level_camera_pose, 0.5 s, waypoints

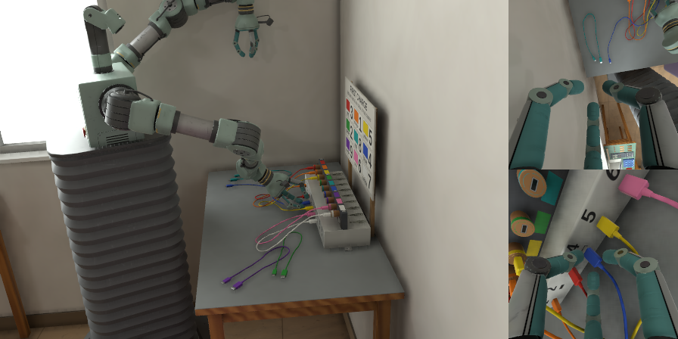R 116 863 1706, 77 64 3, -64 77 -3, 30, tips 0 -23 147, 20 12 147, -20 12 146. L -46 375 2044, 0 100 0, 37 0 -93, 30, tips 0 23 147, 20 -11 147, -20 -11 147. Camera 902, -3 39 92, 100 7 0
R529716676577564503436577497030t500500500i500500500m500500500 L488594761500600500537500407030t500500500i500500500m500500500

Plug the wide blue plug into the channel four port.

R527717676584555504445584497011t500506498i493496497m506496498 L489594761500600500537500407031i501500500
